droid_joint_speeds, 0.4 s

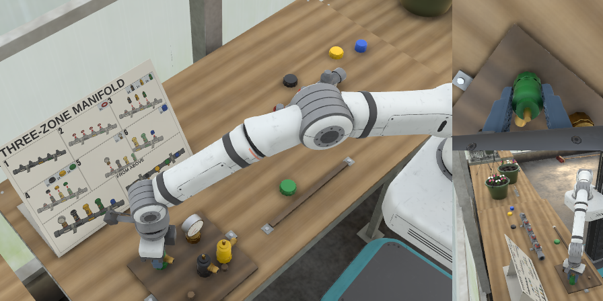R joints -54 72 51 0 58 16, 481 588 47, 0 0 -100, 62 -78 0, 32. Torso joints 590. Base. Camera -48 947 1228, 41 -46 -79, -75 -67 0

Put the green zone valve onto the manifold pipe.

[0.00, -0.03, 0.01, 0.00, 0.02, 0.00, 0.82, 0.000, 0.000, 0.000, 0.000]
